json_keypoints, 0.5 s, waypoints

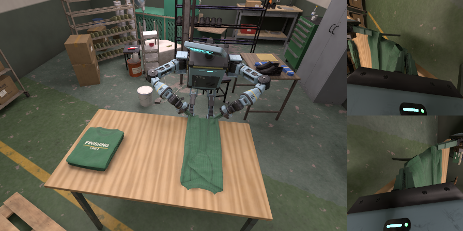R 527 -121 13, 1 71 -70, 5 70 71, 4. L 530 101 13, -2 -71 -70, 0 70 -71, 7. Base. Camera 1749 -118 1045, -75 -9 -65, -13 99 1
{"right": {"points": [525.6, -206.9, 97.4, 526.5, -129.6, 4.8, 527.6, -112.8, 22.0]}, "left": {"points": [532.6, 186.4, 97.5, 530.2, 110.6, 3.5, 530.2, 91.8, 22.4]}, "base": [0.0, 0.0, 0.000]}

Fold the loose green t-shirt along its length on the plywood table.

{"right": {"points": [520.6, -213.9, 108.8, 519.8, -130.6, 21.7, 524.4, -115.4, 39.5]}, "left": {"points": [528.4, 194.6, 106.2, 523.6, 112.9, 17.5, 527.3, 96.7, 35.8]}, "base": [0.0, 0.1, 0.000]}
